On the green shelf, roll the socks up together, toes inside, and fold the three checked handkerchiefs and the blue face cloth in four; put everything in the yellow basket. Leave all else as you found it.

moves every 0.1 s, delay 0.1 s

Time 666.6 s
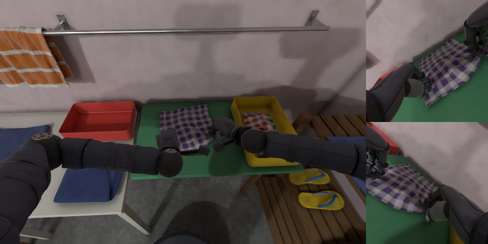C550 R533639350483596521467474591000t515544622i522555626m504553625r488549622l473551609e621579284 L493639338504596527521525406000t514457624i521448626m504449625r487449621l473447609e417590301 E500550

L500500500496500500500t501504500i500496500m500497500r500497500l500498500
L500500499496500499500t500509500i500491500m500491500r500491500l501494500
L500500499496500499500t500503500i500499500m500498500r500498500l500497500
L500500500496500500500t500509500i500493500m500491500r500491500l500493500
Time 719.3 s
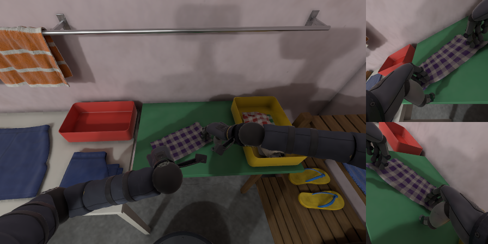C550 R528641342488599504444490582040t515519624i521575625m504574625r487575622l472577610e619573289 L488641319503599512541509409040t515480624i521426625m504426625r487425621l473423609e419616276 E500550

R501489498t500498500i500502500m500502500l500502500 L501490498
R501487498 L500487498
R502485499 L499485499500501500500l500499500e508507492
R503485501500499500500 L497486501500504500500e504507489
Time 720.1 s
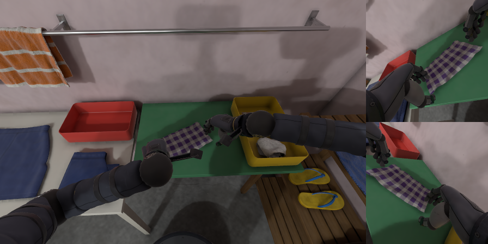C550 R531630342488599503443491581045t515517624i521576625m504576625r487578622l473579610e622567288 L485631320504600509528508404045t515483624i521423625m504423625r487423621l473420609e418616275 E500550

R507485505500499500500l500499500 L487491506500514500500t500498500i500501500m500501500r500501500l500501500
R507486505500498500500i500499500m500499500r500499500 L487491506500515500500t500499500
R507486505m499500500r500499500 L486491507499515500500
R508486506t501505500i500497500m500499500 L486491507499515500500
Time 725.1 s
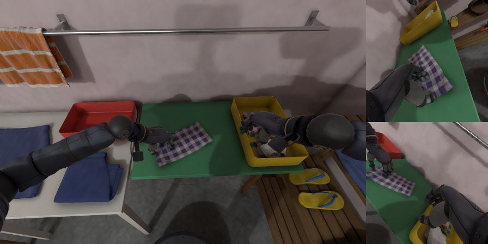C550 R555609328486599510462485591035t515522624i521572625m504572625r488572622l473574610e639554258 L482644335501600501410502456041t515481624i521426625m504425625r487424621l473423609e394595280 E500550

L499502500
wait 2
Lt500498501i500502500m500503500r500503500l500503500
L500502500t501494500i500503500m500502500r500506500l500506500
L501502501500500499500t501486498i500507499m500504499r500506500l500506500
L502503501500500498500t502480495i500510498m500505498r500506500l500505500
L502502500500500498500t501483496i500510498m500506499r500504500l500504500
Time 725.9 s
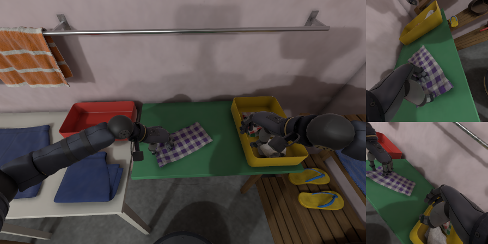C550 R555609328486599510462485591035t515522624i521572625m504572625r488572622l473574610e639554258 L482644335502600501410502456033t515476624i521429625m504427625r487429621l473428609e394595280 E500550

L502501500501500498500t501489497m500505499r500504500l500504500
L502501501501500497500i500505499m500504500r500504500l500504500
L502501501501500497500t500496500i500504500m500504500r500504500l500504500
L501501501502500497500t500497500i500504500m500504500r500504500l500504500
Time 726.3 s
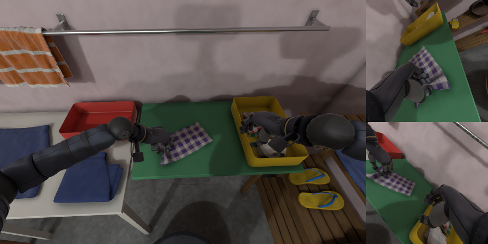C550 R555609328486599510462485591035t515522624i521572625m504572625r488572622l473574610e639554258 L483644335505600502410506456008t517459620i521439623m504434624r487435621l473433609e394596279 E500550

L502502501502500497500t500496500i500504500m500504500r500503500l500504500
L502502501501500497500t500495499i500505499m500504500r500504500l500504500
L502503501501500497500m500504500r500504500l500503500
L501503501502500497500t500494498i499505498m500504499r500504500l500503500
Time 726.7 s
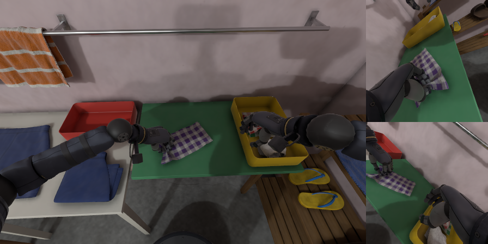C550 R555609328486599510462485591035t515522624i521572625m504572625r488572622l473574610e639554258 L484644336510599505411511456002t517457621i521442624m504438624r487439621l473438609e393596278 E500550

L501503500502500497500i499506498m500504499
L502503500501500497500r500502500l500502500
L502503501501500497500t501494498
L501503501501500497500
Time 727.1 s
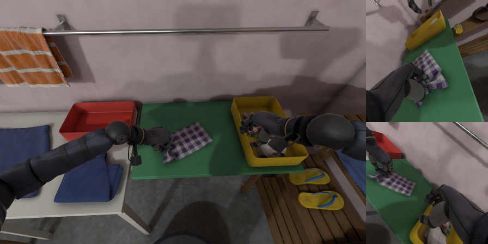C550 R555609328486599510462485591035t515522624i521572625m504572625r488572622l473574610e639554258 L485644336515599508411516457000t516456620i521442624m504441624r487443622l473441609e393597276 E500550

L501504501501500498500i500507498m500503499r500501500l500501500
L501504500500500498500
L500503500500500499500t501494498
hold
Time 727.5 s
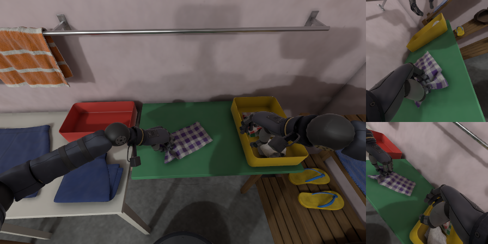C550 R555609328486599510462485591035t515522624i521572625m504572625r488572622l473574610e639554258 L486644337519598509412521457000t516456621i521442624m504441624r487444622l473442609e392598275 E500550

Ll500501500
L500504500t500493498m500503499
hold
Li500508498r500501500
Lm500504499
Lt501493497l499501500
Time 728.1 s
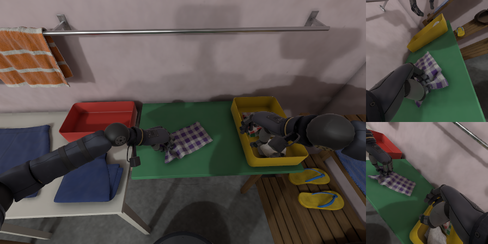C550 R555609328486599510462485591035t515522624i521572625m504572625r488572622l473574610e639554258 L485644337519598510412521457000t516456621i521442625m504441624r487445622l473443609e392598275 E500550

L500504499t500492497i499509497r500501500
Ll500501500
Lm500504499r500501500l500501500
L500500500
L501497500t501491497
L501494501m501504498r500501500l500501500
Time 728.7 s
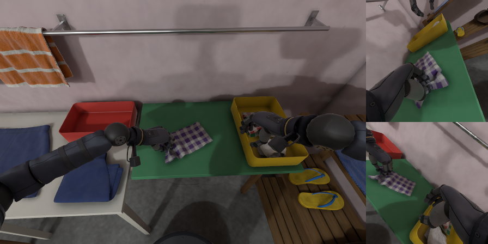C550 R555609328486599510462485591035t515522624i521572625m504572625r488572622l473574610e639554258 L486644336519598509412521457000t516456621i521443625m503443625r487446622l472445609e392597275 E500550

L501491501i500509497
L501491500t501490496
L502491500i499510497
L502491501
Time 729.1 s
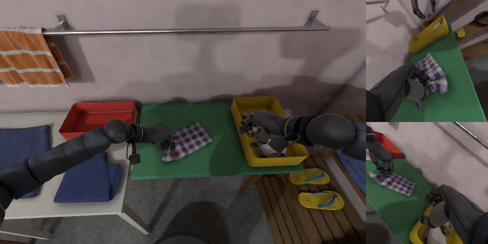C550 R555609328486599510462485591035t515522624i521572625m504572625r488572622l473574610e639554258 L486640337518598509412521457000t517456622i522443625m504443625r487447622l472445609e392597276 E500550

L501492501m500505498
L500495500r500501500l500501500
Li500510496
hold
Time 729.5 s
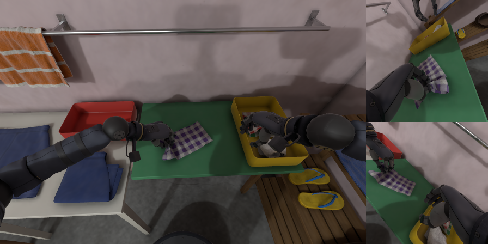C550 R555609328486599510462485591035t515522624i521572625m504572625r488572622l473574610e639554258 L486637337519598509412521457000t516456622i521443625m504443625r487448622l472446609e392596276 E500550

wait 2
Lt500489496
L501499501
L504496502499499501500
L507493503498499503500
L509490505498499505500i499511496
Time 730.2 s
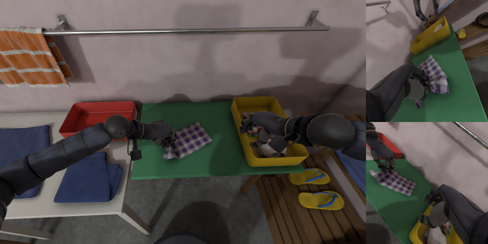C550 R555609328486599510462485591035t515522624i521572625m504572625r488572622l473574610e639554258 L488636337517598508412519456000t517456622i522443625m504443625r487448622l473446609e393596277 E500550

L510489507498499505500
L511489507498499505500
L512490507497499507500
L513491507496499508500r500501500
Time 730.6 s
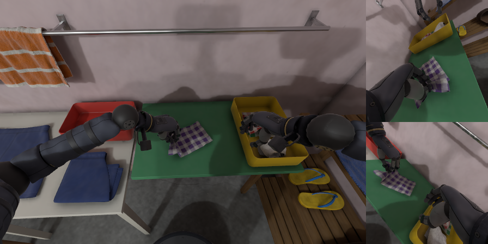C550 R555609328486599510462485591035t515522624i521572625m504572625r488572622l473574610e639554258 L492632340509599505412510454000t517456622i522443625m504443625r487448622l473446609e398595284 E500550

L514492507496499508500
L514493508496499508500
L514495509496500508500
L515496509496499508500
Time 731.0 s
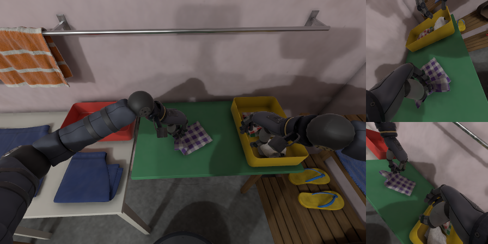C550 R555609328486599510462485591035t515522624i521572625m504572625r488572622l473574610e639554258 L497629343497600498412496453000t517456622i522443625m504443625r487449622l473446609e407592294 E500550

L515498508496499508500
L515500508496499508500
L515501509496498508500
L515502509496498509500
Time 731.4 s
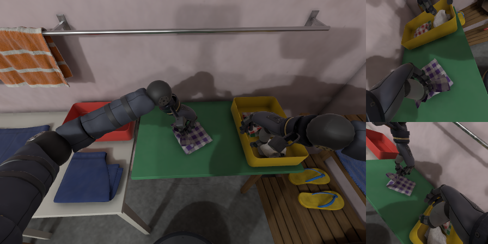C550 R555609328486599510462485591035t515522624i521572625m504572625r488572622l473574610e639554258 L504628347485598491414482452000t517456622i522443625m504443625r487449622l473446609e419589303 E500550

L514504509495499509500
L514505508495499508500
L513507507496499507500
L513508508496499507500
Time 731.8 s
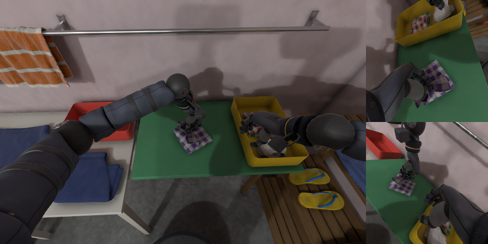C550 R555609328486599510462485591035t515522624i521572625m504572625r488572622l473574610e639554258 L509630351472595483419467452000t517456622i522443625m504443625r487449622l473446609e433585308 E500550

L513509508496499508500
L512510507496499508500
L512511507496499507500
L511511507496499507500e532490503
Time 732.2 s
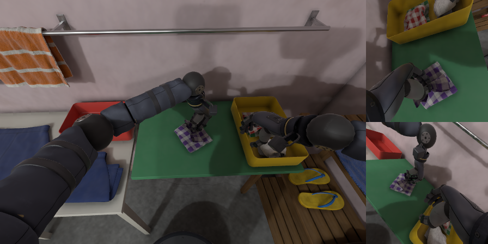C550 R555609328486599510462485591035t515522624i521572625m504572625r488572622l473574610e639554258 L514634354462589476424455454000t517456622i522443625m504443625r487449622l473446609e446582311 E500550

L510510506497499506500e529487503
L507508504498499505500e523490501
L504504502499499503500e514494500
hold
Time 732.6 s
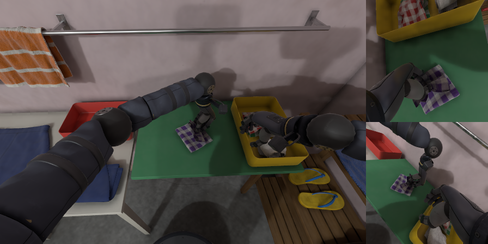C550 R555609328486599510462485591035t515522624i521572625m504572625r488572622l473574610e639554257 L518638356454584471429446455000t517456622i522443625m504443625r487449622l473446609e459578312 E500550

L500500501
hold
L500500500
hold
Lt500492497i499509497
L501499500501500498500t500494498m500504499
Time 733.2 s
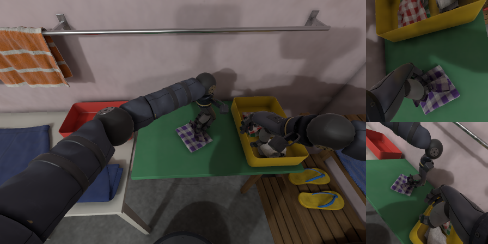C550 R555609328486599510462485591035t515522624i521572625m504572625r488572622l473574610e639554258 L518638356454584471429446455000t517456622i522443625m504443625r487449622l473446609e460577312 E500550

L502499501502501497500t500495498i499507498m500503499r500499500e492497501
L502499501503501496500t499500500i499503499m500501500r500496500l500497500
L503498501503500495500t499509502i500496500m500496500r500492500l500495500e488497502
L503499501503500494500t499512502i500494500m500494500r500492500l500491500
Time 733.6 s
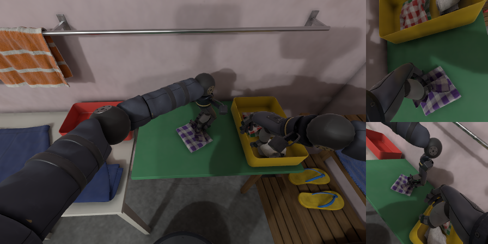C550 R555609328486599510462485591035t515522624i521572625m504572625r488572622l473574610e639554257 L519638357458587474427450454000t516457622i521443626m504443625r487448621l473446609e458577313 E500550

L503498502503500494500t499514502i500491500m500492500r500489500l500489500e488498502
L503499501503500495500m500494500l500491500
L503499501503500495500t500506500i500495500m500495500r500492500l500492500
L504499501503500494500t500504500i500496500m500496500r500495500l500495500
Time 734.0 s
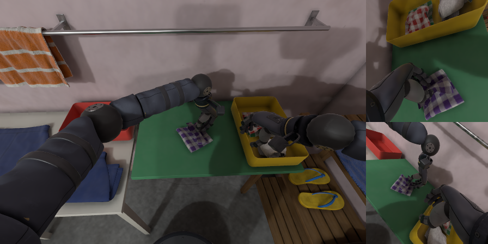C550 R555609328486599510462485591035t515522624i521572625m504572625r488572622l473574610e639554258 L521637357465591478423459451020t515471625i521436625m504436625r487436621l473434609e453576313 E500550

L503499502504500494500t500506500i500494500m500494500r500494500l500494500
L503498502504500495500r500495500l500495500
L503498502503500495500t500506500i500494500m500494500r500494500l500494500
L504499502503500494500t500505500i500495500m500495500r500495500l500495500
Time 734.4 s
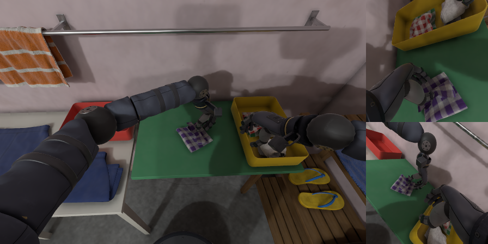C550 R555609328486599510462485591035t515522624i521572625m504572625r488572622l473574610e639554258 L523637358473595483420468450032t515477625i521430625m504430625r487429621l473427609e449578313 E500550

L504499502503500494500t500506500i500494500m500494500r500494500l500494500
L504499502503500495500t500505500
L504499503503500495500t500506500i500495500m500495500r500495500l500495500
L505499503504500494500
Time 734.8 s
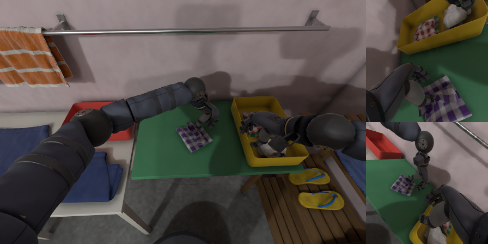C550 R555609328486599510462485591035t515522624i521572625m504572625r488572622l473574610e639554258 L525637360481597488418477448045t515483625i521423625m504423625r487422621l473420609e446579312 E500550

L507499504504500494500t500503500i500497500m500497500r500497500l500497500
L508500505503500495500i500498500
L509500506503500495500t500502500i500498500m500498500r500498500l500498500
L510500506503500495500
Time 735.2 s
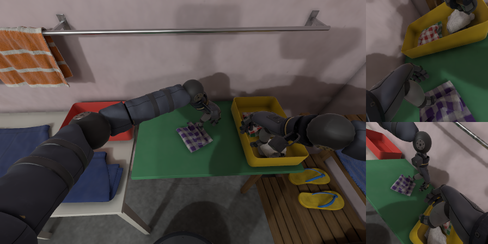C550 R555609328486599510462485591035t515522624i521572625m504572625r488572622l473574610e639554258 L528636362489599493416487447053t515487625i521419625m504419625r487419621l473416609e445581312 E500550

L510499506503500495500
L510498505503500495500
L509496504503500496500
L507495504502500497500
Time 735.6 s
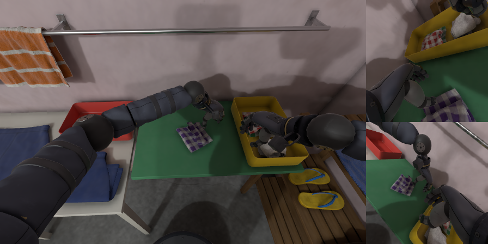C550 R555609328486599510462485591035t515522624i521572625m504572625r488572622l473574610e639554257 L533636365497600498415496447056t514489625i521418625m504418625r487417621l473415609e447583311 E500550

L504493503502500497500t501499500i500501500m500501500r500501500l500501500
L502490502
L500488501501500499500t501496500i500502500r500502500l500502500
L500487500501500499500t500492499i500504500m500502500
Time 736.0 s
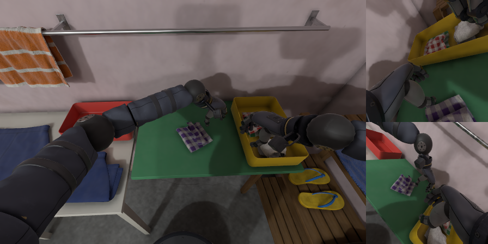C550 R555609328486599510462485591035t515522624i521572625m504572625r488572622l473574610e639554257 L535633366500600501415501447055t515488625i521419625m504419625r487418621l473416609e447582311 E500550

L499487499t500498500i500501500m500501500l500502500
L499486499500500499500t500501500m500501500r500501500
L500488500i500499500
L500491500500500499500t500502500e497494502
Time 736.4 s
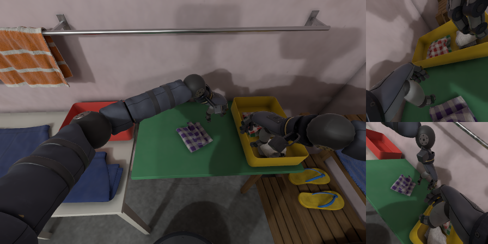C550 R555609328486599510462485591035t515522624i521572625m504572625r488572622l473574610e639554258 L535627366502600502415502447049t515484624i521421625m504420625r487419621l473418609e445580312 E500550

L500494499
hold
hold
hold
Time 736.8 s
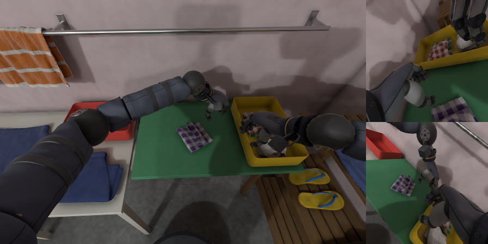C550 R555609328486599510462485591035t515522624i521572625m504572625r488572622l473574610e639554258 L535624366503600502415503447051t515486624i521420625m504420625r487420621l473418609e444579313 E500550

R497501500499502500500 L493500500500501499500t500499500i500501500m500501500r500501500
R494502499499505500500 L485499498500502499500i500501500m501500500r500502500l500501500
R489503499500508501500 L476498497499504498500t500495500i500503500m500501500
R487504499500511501500 L471498497498506498500t500498500m500503500r500502500l500502500
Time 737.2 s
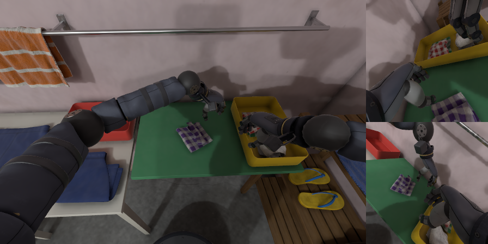C550 R554610327487599510467486593035t515522624i521572625m504572625r488572622l473574610e638554259 L531624365504600502414504449050t515485624i521421625m504420625r487421621l473419609e441579312 E500550

R486504499500511501500 L468498497498506498500t500494500i500503500m500502500
R486504499500511501500 L468498496498506497500t500499500m500503500r500502500
R486504499500512502500e489507525 L469497496497506497500t500496500i500502500m500501500l499502500
R486504499499512502500 L469497496497506498500t500501500i500501500r500502500l499502500
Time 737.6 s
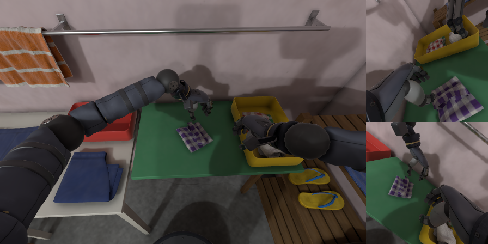C550 R548612327486598512484486598035t515522624i521572625m504572625r488572622l473574610e635558268 L517623363508600498410507457042t515481624i521424625m504423625r487423622l473420609e428581309 E500550

R486505500499511501500 L470498496498506498500m500502500
R484506500500511501500 L471500496498506498500t500501500m501500500r500502500l500502500e479500492
R482507500500512501500 L476501496498506498500t500495499i500502500m500501500e483499493
R480509501500512501500 L481502496498506498500t500498500m500502500r500502500l500502500
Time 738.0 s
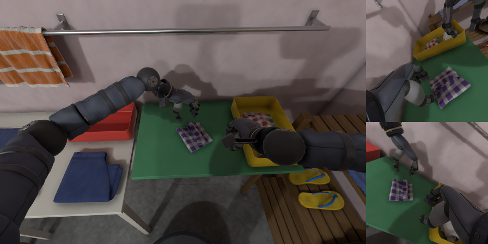C550 R541614327486598514502486599035t515522624i521572625m504572625r488572622l473574610e628562280 L504622361511599494407508465042t515481624i521425625m504424625r487425622l472423609e418582306 E500550

R477511503500513501500 L485504495498505497500t500495500i500503500r500501500
R474512503501514501500t500501500i500499500 L489506495498504497500t500501500i500501500m500502500r500501500l500501500
R472512504501514500500 L492507495498504498500
R471513504501514500500 L493507496498504498500t499500500r500501500l500501500
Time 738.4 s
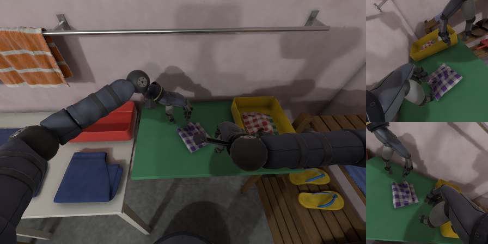C550 R530619328488598517522486596034t515522624i521571625m504572625r488572622l473574610e614572294 L499625359515598491405512472036t515478624i521428625m504427625r487426622l472424609e413584303 E500550

R471513504501515501500e453521524 L494507496498504498500t499500500m500501500
R472513503501515501500 L494508495498504498500t500501500m499500500r500502500l500502500
R472513504501514501500 L495508495498504497500t501496500i500503500m500501500
R473513504501514501500e457517510 L495508495498504497500t500499500i500502500m500502500
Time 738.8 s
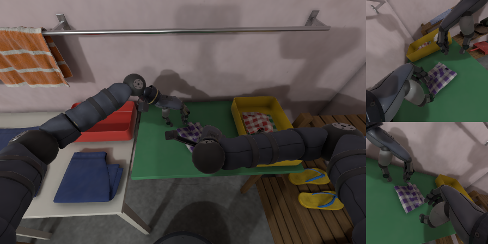C550 R518625330491597521544485589033t515523624i521571625m504572625r488572622l473574610e593582305 L496628357517598487404514478036t515479624i521427625m504427625r487428622l472426609e413586301 E500550

R477513505501513500500e462503512 L496508497499504498500t500495500i500502500m500501500
R482514505501511500500e468491514 L497509498499503499500t500501500m500501500
R488514506501507501500e479493509 L499511498
R493513506500504500500e488501502 L501512499i500499500
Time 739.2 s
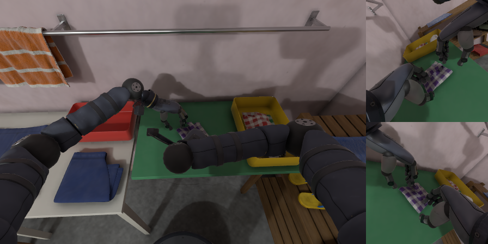C550 R508631332494597524559484579033t515523624i521571625m504572625r488572622l473574610e576584310 L494632355519597484403517482032t515476624i521430625m504429625r487428622l472426609e413588300 E500550

R497513506500502500500e494505499 L502511500
R499513506500502500500e497505498 L503512501
R501512505 L503511502
R501510504500501500500 L503509502
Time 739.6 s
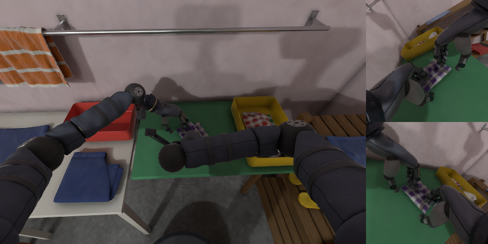C550 R507637335495597524563484576033t515523624i521571625m504572625r488572622l473574610e572585310 L495637356519597484403516482034t515477624i521429625m504429625r487428622l472426609e415591299 E500550

R503509504 L504508502
R504507504 L505507503
R506506503 L505506503
R506506502 L505505502
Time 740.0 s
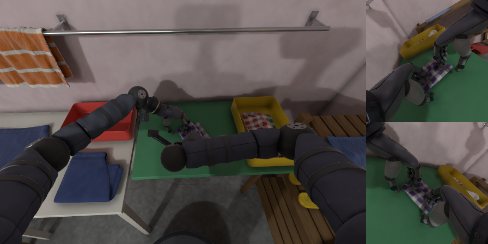C550 R508641337496597524563484576033t515523624i521571625m504572625r488572622l473574610e573587309 L497641357519597484403516482034t515477624i521429625m504429625r487428622l472426609e418592300 E500550

R504505502 L504505502
R502503502 L503503502
L502501501
hold
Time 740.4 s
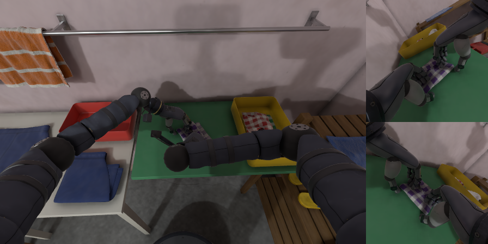C550 R510643338495597524563484576033t515523624i521571625m504572625r488572622l473574610e575587308 L499643358519597484403516482034t515477624i521429625m504429625r487428622l472426609e420593300 E500550

hold
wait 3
R500501500 L500501499500501500500
hold
hold
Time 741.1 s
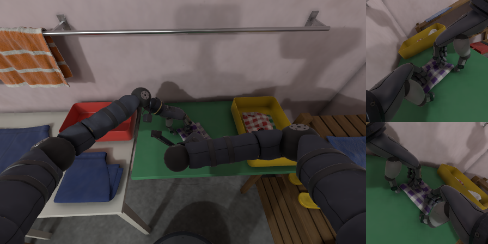C550 R510643338495597524563484576033t515523624i521571625m504572625r488572622l473574610e575587308 L499643358519597484403516483034t515477624i521429625m504429625r487428622l472426609e420593301 E500550

Rt499499500 L500501500
R500501500
hold
L500502500
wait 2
R501502501500500501500t500501500i500499500m500499500r500494500l500494500 L501502500t500499500i500501500r500506500l500506500
R501502502498499502500t500507498i500496499m500498499 L502503500499501503500t500493499i500504499m500502500
R502502502t501512498i500494499m500497499 L503503500t501488498i500506499m500503499
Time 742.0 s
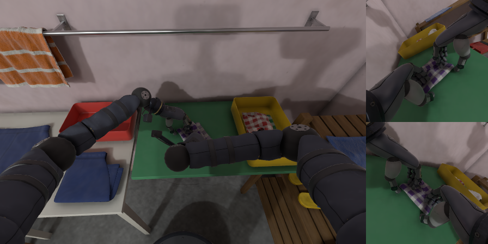C550 R510643338494597524563485576032t515524624i521570625m504571625r488569622l473571610e575588308 L499643358518597484403516483033t515477624i521429625m504429625r487431622l472429609e421593301 E500550

Rt501516496i500492498m500496499r500498500l500498500 Lt501484496i500508498m500504499l500502500
R501499501501500500500t501509498i500495499r500499500l500498500 L501501501500499499500t500490498i500506499m500504499r500502500l500502500
R500498501502501499500t499495502i500501501m500499501l500499500 L501500500501499498500t500494499r500502500l500503500
R500499501502501498500t499493503i500501502m500497501r500498500l500497500 L501500499501500497500t500497500i500503500m500503500r500503500l500503500
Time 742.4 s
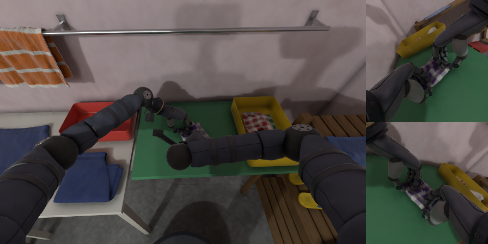C550 R510643339494597523563486577012t516538621i521563624m504567624r488565622l473567610e577587308 L500644358517597483403514483012t516462621i521438624m504433624r488435621l472433609e422592301 E500550

R500501501502500498500i500499502m500497501 L501501500500500497500t500497499i500503500m500503500l500503500
R501502501502500498500t500501501i500496500m500495500r500496500l500496500 L501501501500499497500t500496499i500504500m500504500r500503500l500503500
R501502501502501498500t500500501i500498500m500498500r500496500l500497500 L502501500500499497500t500496499i500504500r500503500l500503500
R501502502503501498500t500505499i500497499r500495500l500495500 L501501500500499497500t500496499i500504499m500503499
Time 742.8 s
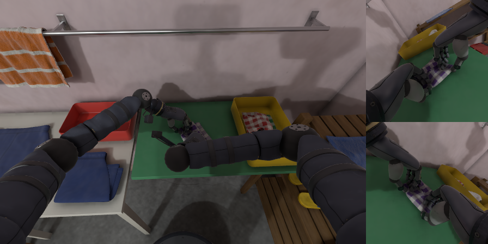C550 R511643339497596526563481576016t515532624i521562626m504563625r488562622l473564610e575588308 L500644358522596484403519483004t516459621i521441624m504437624r488439621l472437609e422594301 E500550

R501502502503501498500t501511497i500494498m500497499r500495500l500496500 L501502500501499497500t500495499i500504499m500503500r500503500l500503500
R502502501503501498500t502517494i500490497m500495498l500496500 L501502500501500497500i500504499m500503500
R501501501503501498500 L501501500500500497500t500495499
R500501501502500498500t500504499i500497500m500498500 L500502500500499497500t500494498i500505498m500503499r500502500l500502500
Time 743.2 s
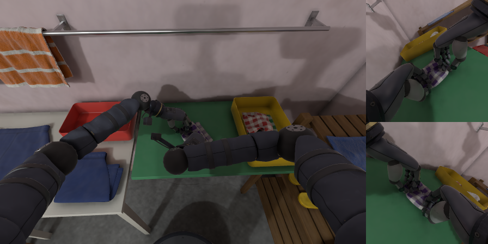C550 R511644340500595531563476574002t516542621i521557624m504561624r488557622l473559610e574588308 L501644358527595485405524482001t516457621i521442624m504440624r488442621l472440609e421596299 E500550

R500501500502500498500t499498501i499500500m500500501r500499500 L500502500500499497500i499506498r500502500l500502500
Ri500499500l499499500 L500502500500500498500t500494498
Rt500500501i500498500m500499500r500498500
R501502501t500501500l500499500 Lm500502500l500501500
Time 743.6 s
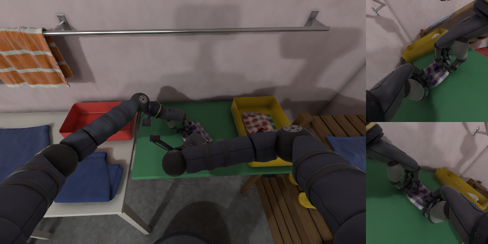C550 R511644340502594533563473573004t516540622i521557625m504560625r488556622l473558610e572589308 L501644358530594486406528482000t516457621i520442624m504441624r488443621l472442609e421597298 E500550

Rt500502500l500499500 Lr500502500
Rt500504499i500497499m500497499r500498500l500498500 Lt500494498i500507498
Rt500505498 Lm500503499
Rt500507498i500495498m500496499 L500502500t500493497l500501500
Rt500508497 Li500507498r500502500
Rt500510497i499494498m500496499
